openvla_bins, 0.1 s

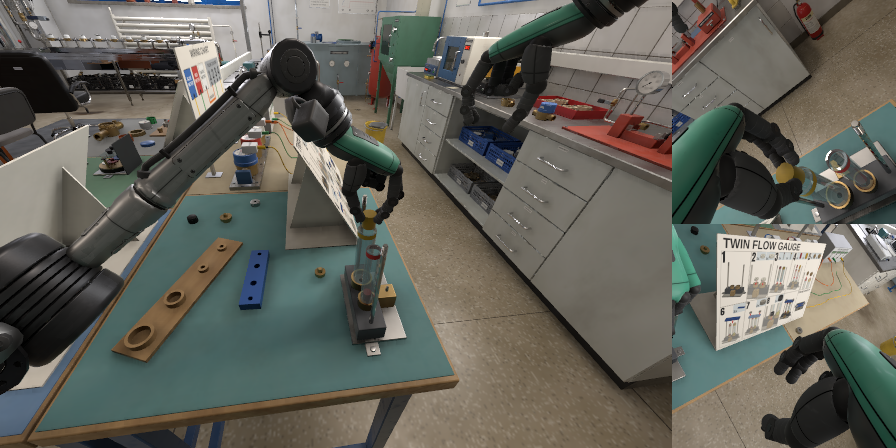R 233 -158 383, -2 80 60, -62 -48 62, 41, tips 15 19 124, 24 75 125, 6 74 125, -10 40 66, -21 39 59. L 55 -16 399, 2 79 61, -99 10 -9, 14, tips 15 -31 124, 24 -57 125, 6 -62 126, -10 -42 57, -22 -41 51. Base. Head -8 29. Camera 443, 2 -79 -61

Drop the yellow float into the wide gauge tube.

128 128 128 128 128 128 109 128 128 128 128 128 128 128 128 128 128 128 128 128 128 128 127 129 129 128 128 128 0 128 128 128 128 128 128 128 128 128 128 128 128 128 128 128 128 128 128 128 128
